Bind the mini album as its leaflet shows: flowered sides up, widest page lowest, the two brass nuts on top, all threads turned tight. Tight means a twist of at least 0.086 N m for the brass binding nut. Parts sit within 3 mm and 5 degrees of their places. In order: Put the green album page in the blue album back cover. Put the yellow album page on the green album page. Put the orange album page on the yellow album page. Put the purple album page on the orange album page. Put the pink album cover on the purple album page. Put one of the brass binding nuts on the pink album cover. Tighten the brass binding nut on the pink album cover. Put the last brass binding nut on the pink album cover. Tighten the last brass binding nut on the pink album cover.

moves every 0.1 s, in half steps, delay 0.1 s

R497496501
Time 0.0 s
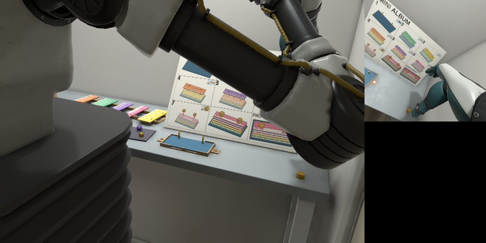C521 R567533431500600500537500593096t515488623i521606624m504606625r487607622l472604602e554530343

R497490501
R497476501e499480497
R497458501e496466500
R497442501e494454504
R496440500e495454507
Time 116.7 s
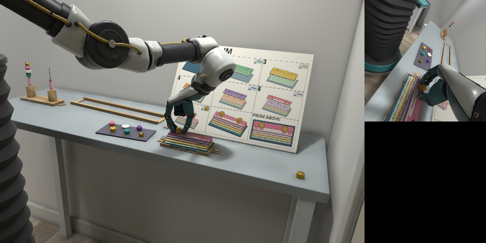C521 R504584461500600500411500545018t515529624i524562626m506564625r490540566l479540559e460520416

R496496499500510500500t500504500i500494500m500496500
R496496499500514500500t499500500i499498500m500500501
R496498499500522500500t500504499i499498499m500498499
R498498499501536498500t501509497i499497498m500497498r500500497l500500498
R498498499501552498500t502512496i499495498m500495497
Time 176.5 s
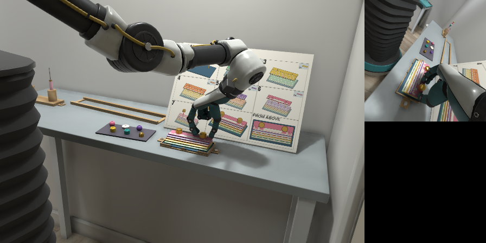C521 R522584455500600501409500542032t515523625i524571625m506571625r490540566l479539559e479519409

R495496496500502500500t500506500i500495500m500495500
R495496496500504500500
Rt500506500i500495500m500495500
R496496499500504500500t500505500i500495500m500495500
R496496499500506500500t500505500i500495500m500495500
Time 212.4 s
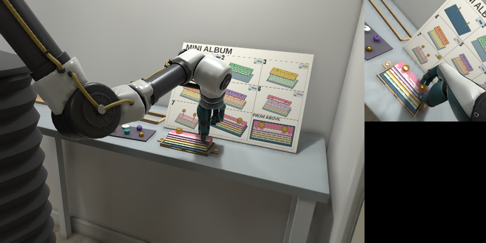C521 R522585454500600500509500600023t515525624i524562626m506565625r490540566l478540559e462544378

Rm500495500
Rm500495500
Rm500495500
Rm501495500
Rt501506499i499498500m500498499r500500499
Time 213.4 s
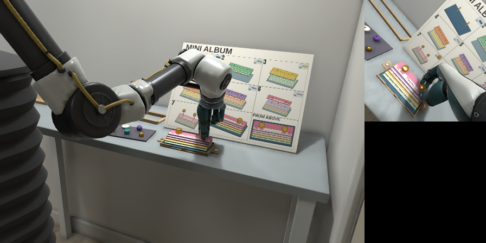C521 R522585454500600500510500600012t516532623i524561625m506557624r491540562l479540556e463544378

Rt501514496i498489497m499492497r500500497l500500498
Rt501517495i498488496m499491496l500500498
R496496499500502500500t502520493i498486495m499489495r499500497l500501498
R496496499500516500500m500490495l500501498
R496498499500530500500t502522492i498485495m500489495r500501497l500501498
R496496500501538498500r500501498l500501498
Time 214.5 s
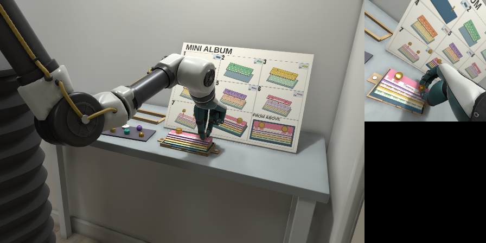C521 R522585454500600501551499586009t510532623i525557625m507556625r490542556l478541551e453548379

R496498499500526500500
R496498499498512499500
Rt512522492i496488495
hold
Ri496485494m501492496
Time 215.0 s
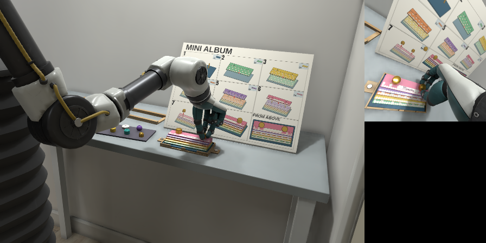C521 R522585454501600500560500580006t511534623i525559625m505552624r490543556l478541551e451549381

Rt506510497i498492497m500497498
Rt499500500i501499500m500501500
Rt499498500i500502500m499503500
Rt500495500i500504500m499505500
Rt502489500i500510499m499515500r500499502l500499501
Rt504487501i499510499m501517500r500497503l500499504
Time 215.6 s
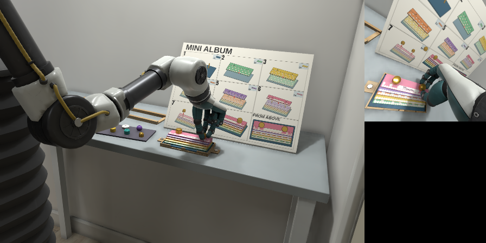C521 R522585454501600500561500580017t511529623i525564625m504559624r490543556l478541551e450549381

Rt505488502i499507500m502514501r500498506l500499503
R500496500t503498501m502505501r500499504l501499505
Rt501502501i499500501m501499501l500500503
Rt500504500r500500502l500500503
Rr500500502l500500502
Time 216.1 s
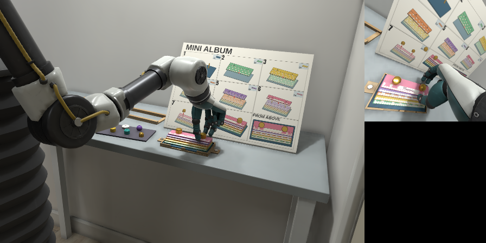C521 R522585454501600500561500580034t515522624i524571625m506571625r490541562l478540557e450549381

hold
Rr500500502
R498492499t500494500i500506500m500507500r500500502l501500501
R496474499t500492500i500509500m500509500
R495450496t500492500r500500502l500499501
R491428486
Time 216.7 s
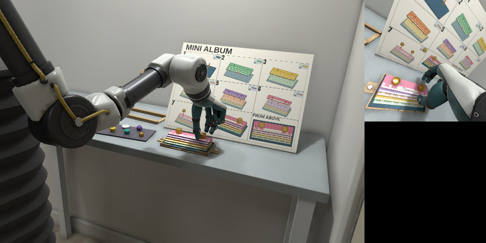C521 R522582454501600500561499580045t515517624i524577626m506577625r490541565l479540559e451549381

R487418473
R482420459
R479426453499500502500l501500500
R480440458
R484454468
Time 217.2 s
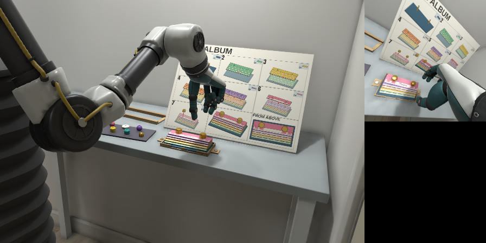C521 R519564446501600500561499579050t515514624i524579626m506579625r490540566l479539560e456548372

R489474483
hold
R497496501
hold
hold
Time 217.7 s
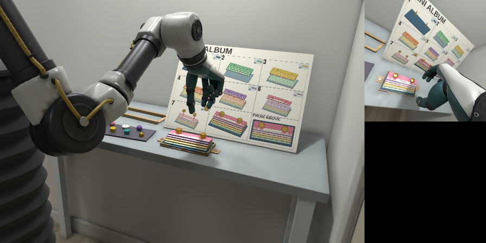C521 R517560442500600500561500579050t515514624i524579626m506579625r490541566l479539560e458546367

hold
hold
hold
hold
hold
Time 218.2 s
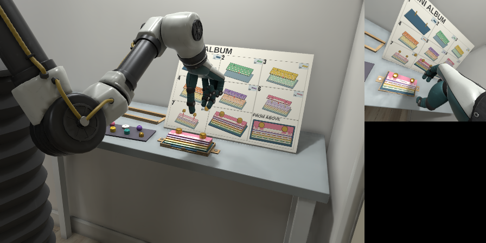C521 R517560442500600500561500579050t515514624i524579626m506579625r490541566l479539560e459546367

hold
hold
hold
hold
hold
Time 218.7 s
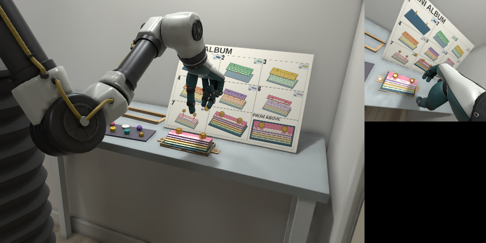C521 R517560442500600500561500579050t515514624i524579626m506579625r490541566l479539560e459546367

done
